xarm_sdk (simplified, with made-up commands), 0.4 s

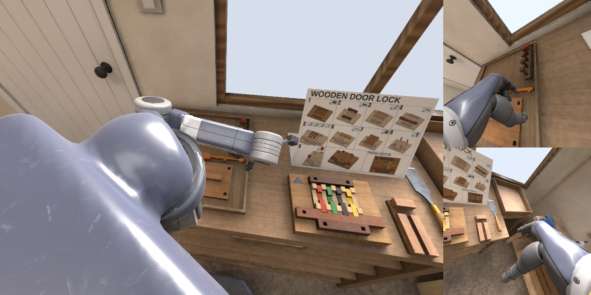R 530 -239 330, 0 0 -100, 100 0 0, 96, tips 15 -12 123, 21 106 124, 4 106 125, -13 107 122, -28 104 102. L 381 343 100, 1 2 -100, -30 -95 -2, 32, tips 15 -14 125, 15 -79 125, 6 -44 74, -10 -40 66, -21 -39 60. Base. Head 54 49. Camera 79 63 644, 38 53 -76, 81 -59 0
right.set_servo_cartesian([530.1, -239.1, 330.4, -179.9, 0.0, 90.0])
right.set_gripper_position(850)
right.move_thumb(15.0, -12.1, 123.1)
right.move_index(21.1, 105.7, 124.2)
right.move_middle(4.0, 106.3, 125.3)
right.move_ring(-12.5, 106.7, 121.6)
right.move_little(-28.1, 104.4, 102.2)
left.set_servo_cartesian([381.5, 343.1, 100.0, -178.6, -0.3, -17.4])
left.set_gripper_position(282)
left.move_thumb(15.0, -14.5, 124.7)
left.move_index(14.7, -79.0, 125.1)
left.move_middle(5.7, -43.7, 74.0)
left.move_ring(-10.1, -39.9, 66.0)
left.move_little(-21.5, -39.2, 59.6)
base.move(0.0, 0.0, 0.0)
head.move(53.9, 49.4)

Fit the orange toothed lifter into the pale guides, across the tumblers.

right.set_servo_cartesian([530.1, -239.3, 330.0, -179.9, 0.0, 90.0])
right.move_thumb(14.9, -12.0, 123.1)
left.set_servo_cartesian([343.2, 418.1, 98.7, -178.6, 0.7, 17.7])
left.move_index(14.6, -79.0, 125.1)
left.move_ring(-10.1, -39.8, 66.0)
left.move_little(-21.4, -39.5, 59.6)
base.move(-0.1, 0.1, 0.0)
head.move(53.7, 49.5)
